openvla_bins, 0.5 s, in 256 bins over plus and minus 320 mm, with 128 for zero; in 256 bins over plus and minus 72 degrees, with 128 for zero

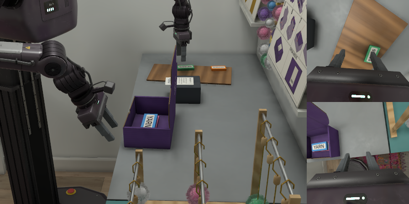R -120 81 1208, 47 69 55, -11 66 -74, 45. L 126 -210 1921, 2 90 44, -21 -43 88, 69. Base. Camera 767, -2 -90 -44

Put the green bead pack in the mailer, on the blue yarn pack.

128 128 128 128 128 128 103 142 120 152 129 143 136 161 128 128 128
